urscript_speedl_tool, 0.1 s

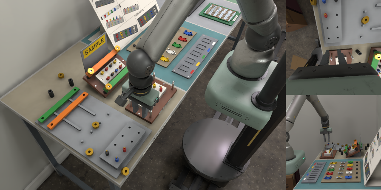R 1 654 473, 0 100 1, -83 0 55, 26. Base. Camera 755, 1 77 64, 100 -2 0

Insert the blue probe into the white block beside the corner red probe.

speedl(in_tool([0.304, -0.025, -0.003, 0.00, 0.00, 0.00]), a=5)
rq_move(195)
set_base([0.000, 0.000, 0.00])
